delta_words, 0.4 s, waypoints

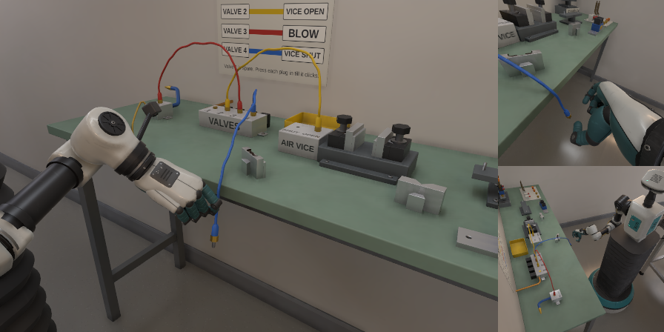R -98 347 562, 20 90 40, 90 0 -44, 25, tips 16 19 107, 16 74 108, 6 44 74, -10 41 66, -22 40 59. Base. Camera 1181, 0 41 91, 100 0 0

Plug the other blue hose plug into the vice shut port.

R right 21 down 50 away 17 tipaway 1 ccw 4 tipright 2 close 7t501504499i501494500m500500500r500500499l500500500 B500500500
